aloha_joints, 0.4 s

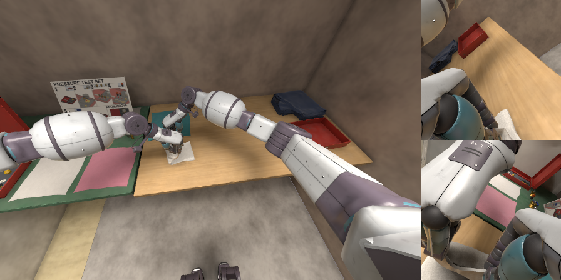R joints 74 16 -66 74 89 -70 -49, 699 125 99, -9 3 -100, -9 100 3, 0, tips 19 47 154, 25 65 155, 9 56 79. L joints 89 53 -96 108 95 -38 -41, 602 111 96, 10 -3 -99, -9 100 -4, 0, tips 22 -44 154, 25 -65 155, 9 -56 78. Torso joints 528. Base. Camera 154 -9 699, 64 -7 -77, -12 -99 0
[1.546, 0.931, -1.682, 1.887, 1.650, -0.668, -0.723, 0.00, 0.022, -0.044, 0.154, 0.025, -0.065, 0.155, 0.009, -0.056, 0.078, 1.295, 0.284, -1.157, 1.288, 1.553, -1.216, -0.847, 0.00, 0.019, 0.047, 0.154, 0.025, 0.065, 0.155, 0.009, 0.056, 0.079, 0.528, 0.000, 0.000, 0.000]

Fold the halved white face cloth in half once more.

[1.543, 0.888, -1.714, 1.874, 1.585, -0.628, -0.640, 0.00, 0.023, -0.063, 0.148, 0.028, -0.049, 0.149, 0.009, -0.056, 0.078, 1.277, 0.307, -1.155, 1.278, 1.567, -1.217, -0.899, 0.00, 0.023, 0.066, 0.148, 0.028, 0.049, 0.149, 0.009, 0.056, 0.079, 0.528, 0.000, 0.000, 0.000]
